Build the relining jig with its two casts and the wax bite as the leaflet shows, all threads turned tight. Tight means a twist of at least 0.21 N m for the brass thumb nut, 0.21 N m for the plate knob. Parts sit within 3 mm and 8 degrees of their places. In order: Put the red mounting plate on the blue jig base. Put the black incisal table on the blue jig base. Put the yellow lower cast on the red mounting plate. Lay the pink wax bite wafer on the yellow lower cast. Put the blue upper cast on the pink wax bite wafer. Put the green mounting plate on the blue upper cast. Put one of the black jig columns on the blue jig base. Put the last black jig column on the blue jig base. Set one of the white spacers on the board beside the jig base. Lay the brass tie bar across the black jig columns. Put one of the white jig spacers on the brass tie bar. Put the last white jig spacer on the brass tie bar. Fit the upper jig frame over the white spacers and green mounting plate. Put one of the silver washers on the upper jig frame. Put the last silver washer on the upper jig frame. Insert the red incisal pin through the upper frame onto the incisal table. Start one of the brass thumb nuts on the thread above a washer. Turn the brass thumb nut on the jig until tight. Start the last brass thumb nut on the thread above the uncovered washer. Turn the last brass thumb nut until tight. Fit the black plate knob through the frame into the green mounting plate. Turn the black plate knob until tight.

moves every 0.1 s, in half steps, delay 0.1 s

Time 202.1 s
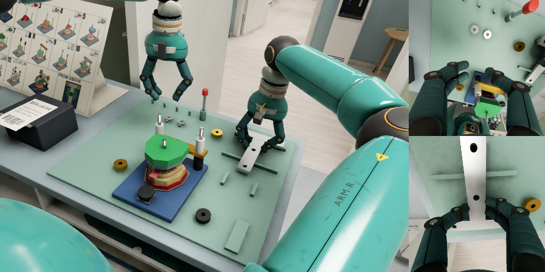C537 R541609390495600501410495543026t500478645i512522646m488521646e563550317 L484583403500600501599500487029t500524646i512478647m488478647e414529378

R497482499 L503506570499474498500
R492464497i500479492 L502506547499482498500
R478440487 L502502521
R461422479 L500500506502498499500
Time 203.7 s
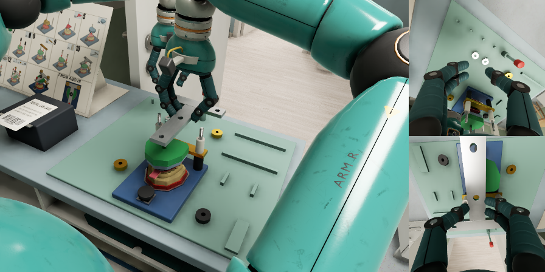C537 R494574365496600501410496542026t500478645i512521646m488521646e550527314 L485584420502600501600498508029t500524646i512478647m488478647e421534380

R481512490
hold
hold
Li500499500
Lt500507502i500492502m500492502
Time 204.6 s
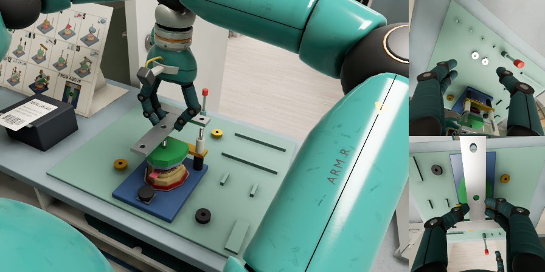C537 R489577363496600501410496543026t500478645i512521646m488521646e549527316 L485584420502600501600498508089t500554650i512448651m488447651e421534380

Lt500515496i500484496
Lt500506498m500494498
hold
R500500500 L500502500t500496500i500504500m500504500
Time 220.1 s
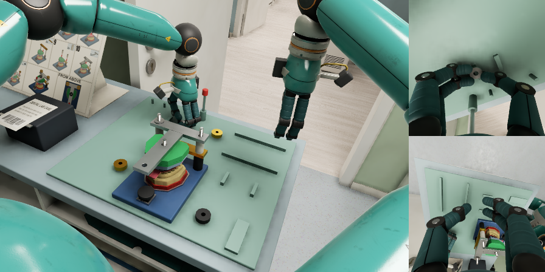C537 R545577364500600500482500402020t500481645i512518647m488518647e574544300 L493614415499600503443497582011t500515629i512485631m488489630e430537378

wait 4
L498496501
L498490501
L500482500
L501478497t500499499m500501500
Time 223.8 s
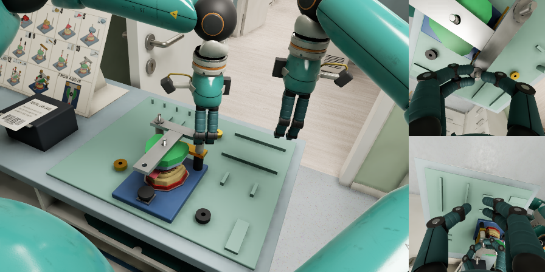C537 R545577364500600500482500402020t500481645i512518647m488518647e574544300 L506589369499600502491498600010t500515630i512487631m488489631e432524369

L500504500t500499500
Lt500501500i500499500m500499500
Lt500503500i500498500m500498500
Lt500504500i500496500m500496500
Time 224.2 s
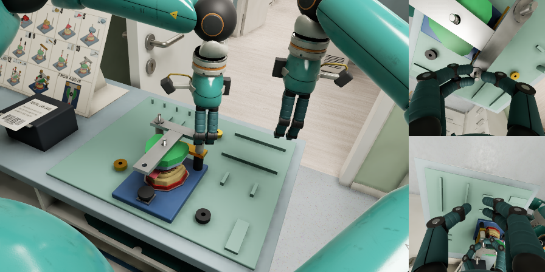C537 R545577364500600500482500402020t500481645i512518647m488518647e574544300 L506589369500600502491498600011t500516629i512486631m488489631e432524369

L500498500t500505500i500495500m500495500
L500482500t500510500i500489500m500487500
R499500503 L498464501500502500500t500507500
R489498515503500501500 L483454500500508500500t500504500i500495500m500493500
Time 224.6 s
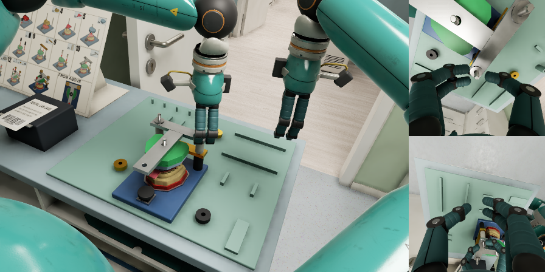C537 R545577364500600500482500402020t500481645i512518647m488518647e574544300 L506587369499600502491498600027t500524629i512479630m488480630e432523369

R479500532504500500500 L463454500500518500500t500500501i500499500m500498500
R461502557506500500500 L430468498498534501500t500499500i500501500e431500528
R447502578510500498500 L402486499496548502500e408512539
R438504588512500497500 L390506501496554502500
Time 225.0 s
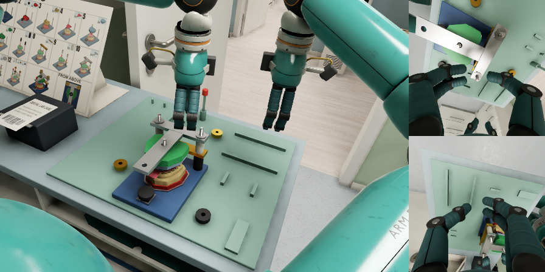C537 R539577373499600504482503402020t500481645i512518647m488518647e570544305 L495579368499600501510499599032t500525630i512476630m488476630e423521371

R438506588512500497500 L392520501496554502500
R441506589512500497500e434496561 L398536498496552502500
R441508589514500497500e432496556 L404552498494548502500
R441510589514500497500e427502555 L424568499496536502500
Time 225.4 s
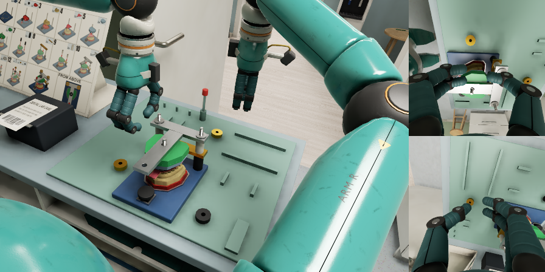C537 R526578392501599512482512402020t500481645i512518647m488518647e557543320 L472585368499600499548501588031t500524629i512476630m488476630e401526378

R441512589512500497500e420506552 L448578500498526501500
R442512586513500499500 L474570500
R444512581513500499500 L491552499498504501500
R456508563510500498500 L500526500
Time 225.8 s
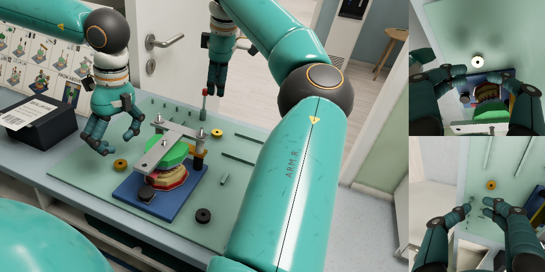C537 R513581411503598520482520404020t500481645i512518647m488518647e540544331 L462600368499600498561502579031t500524629i512476630m488476630e390533381

R471508544507500497500
R487504522 L502500499
hold
R502498499
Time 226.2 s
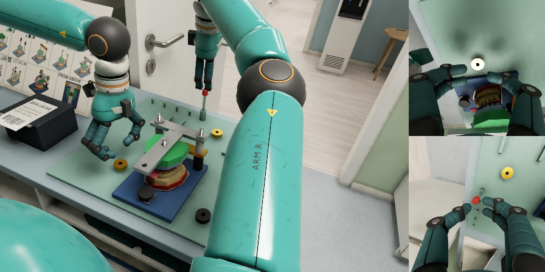C537 R507582419504597524483525405020t500481645i512518647m488518647e526546337 L462602368498600498561503579031t500524629i512476630m488476630e390535382

hold
Rt500497500i500498501m500498501
hold
Rt500497500
Rt500496500i500497500m500497500
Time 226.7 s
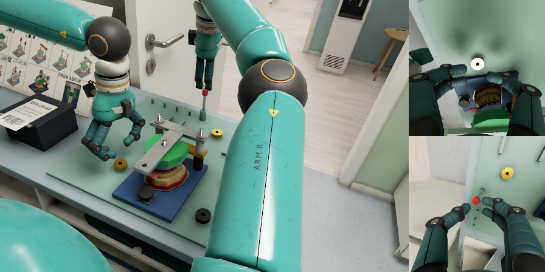C537 R508582419504597525483525405021t500479645i512517647m488517648e527546337 L462602368498600498561503579031t500524629i512476630m488476630e390535382

Ri500496499m500496499
Rt500496500i500496499m500496499
Rt500496500i500496499m500496499
Rt500496500i500497499m500497499
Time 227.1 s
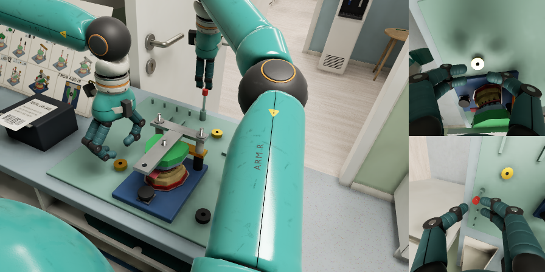C537 R508582419504597525483525405021t500475646i512513647m488513647e527546337 L462602368498600498561503579031t500524629i512476630m488476630e390535382

Rt500496500i500497499m500497499
Rt500496500i500497499m500497499
Rt500496500i500497500m500497500
Rt500496500i500497500m500497500
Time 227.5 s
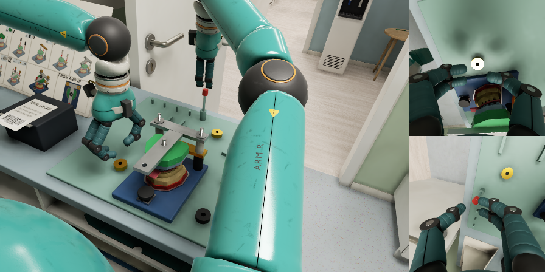C537 R508582419504597525483525405023t500470646i512510646m488510646e527546337 L462602368498600498561503579031t500524629i512476630m488476630e390535382

Ri500497500m500497500
R498504501
R497522503
R498540505
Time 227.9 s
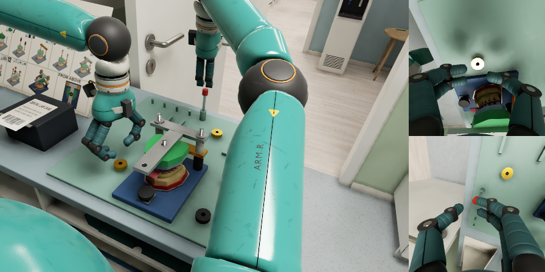C537 R508582419504597525483525405023t500466646i512507646m488507646e527546337 L462602368498600498561503579031t500524629i512476630m488476630e390535382

R498542505
R499534503
R500522500
R500516500
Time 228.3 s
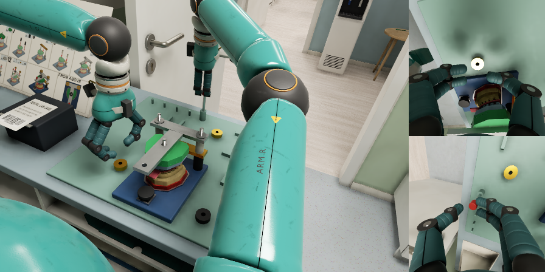C537 R507590420504597524483525405023t500466646i512506646m488506646e529550337 L462602368498600498561503579031t500524629i512476630m488476630e390535382

hold
R500502500
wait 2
Rt500506501i500493497m500493497
hold
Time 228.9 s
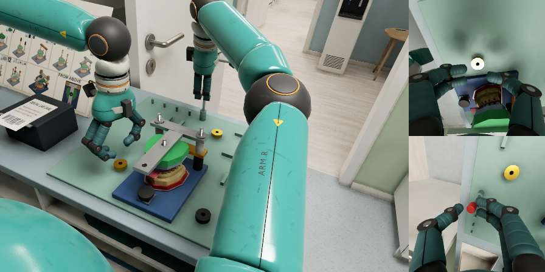C537 R507592420504597524483525405023t500466646i512506646m488506646e530551337 L462602368498600498561503579031t500524629i512476630m488476630e390535382

Rt500506501i500494497m500494497
Rt500507500i500496497m500496497
Rt500508500
Rt500508499i500497498m500497498
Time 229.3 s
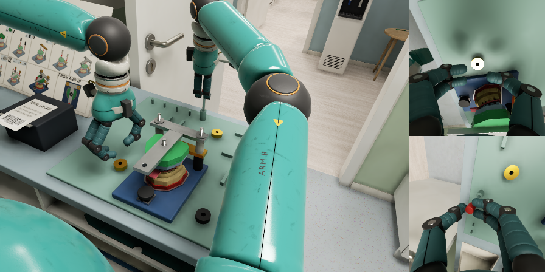C537 R507592420504597524483525405009t500473647i512499642m488499642e530551337 L462602368498600498561503579031t500524629i512476630m488476630e390535382

Rt500509498i500496497m500497497
Rt500510497m500496497
Rt500511496
Rt500512497
